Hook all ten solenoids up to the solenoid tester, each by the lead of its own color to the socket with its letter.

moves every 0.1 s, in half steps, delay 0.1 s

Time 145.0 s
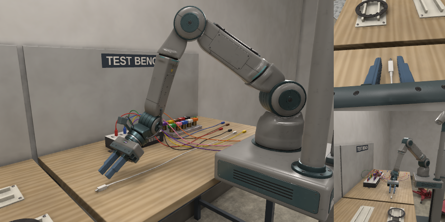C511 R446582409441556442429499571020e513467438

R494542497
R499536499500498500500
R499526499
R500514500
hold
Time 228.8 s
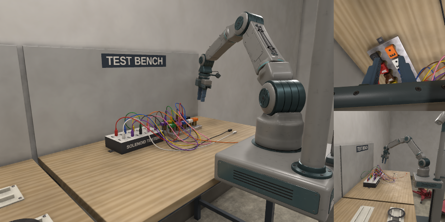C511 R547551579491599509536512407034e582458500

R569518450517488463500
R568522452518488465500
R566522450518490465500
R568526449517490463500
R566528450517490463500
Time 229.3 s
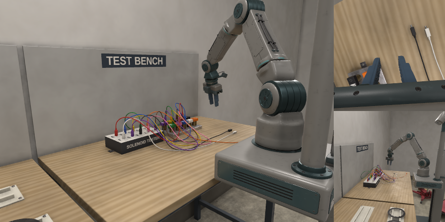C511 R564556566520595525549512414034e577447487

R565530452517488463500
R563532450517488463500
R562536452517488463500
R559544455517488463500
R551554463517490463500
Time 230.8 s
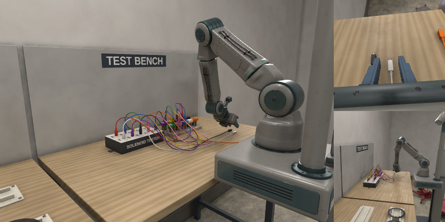C511 R587581549560556557569500428034e539465488

R510540507499498499500
R506540506500496500500
R503534503
R501526501
R500514500
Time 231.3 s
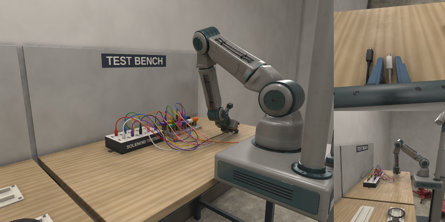C511 R589590550559556559571499429021e537473494

hold
R500504500499500501479
hold
hold
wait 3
R494486497496502507500
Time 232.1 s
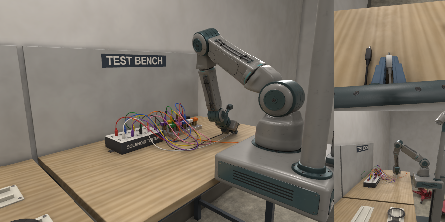C511 R589591550559556559571499429011e537474495

R487466493493504513500
R479444493489508520500
R469436494485510527500
R458438506483512534500
R451444513482512535500
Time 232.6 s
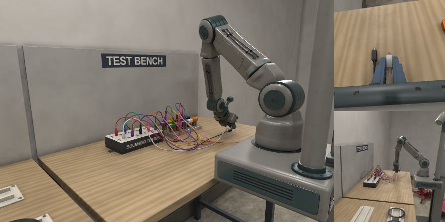C511 R585581549554567551567503426011e544460487

R442450521482512535500
R439452524482512535500
R441456526483512534500
R439458524482510535500
R438460526482510535500
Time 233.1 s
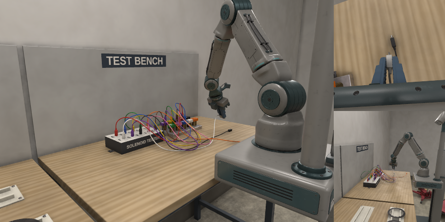C511 R571568554535587535556511418011e564447482

R438460526482512535500
R438464526480512534500
R436464527482512535500
R435464529482512535500
R435464529482512535500
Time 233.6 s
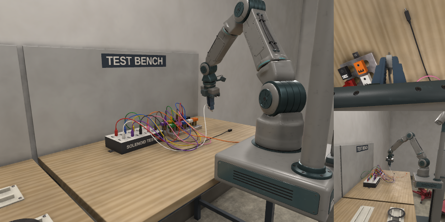C511 R555559561509598518544512411011e578447486

R435468529483510534500
R435470531483512534500
R432476531483512534500
R434486530482512535500
R444514526482512535500
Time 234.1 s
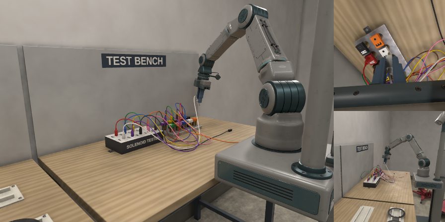C511 R538550568481598504531510405011e584453495

R459540519483512534500
R479564510485512535500
R492572503486512534500
R501566499487510527500
R501552499490506518500
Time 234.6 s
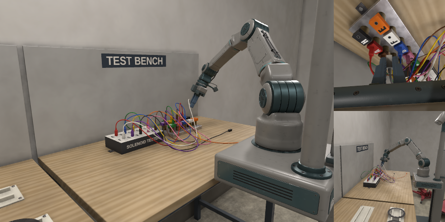C511 R529560572452588494519503402011e593466507

R499530499
R499512499499500504500
hold
hold
hold
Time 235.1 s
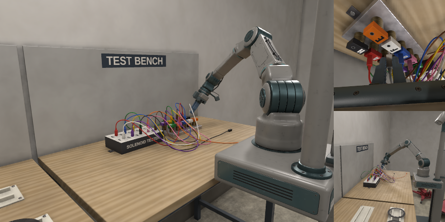C511 R529567572444583491516500401011e597472512

R501510499
R501518499
R501520501
R501516501
R500516500
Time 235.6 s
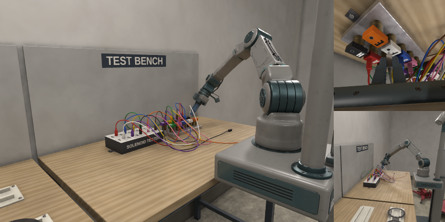C511 R529570572444583491516500401011e598473512

R499520499
R500522500
R500524500
R500528500
R500528500
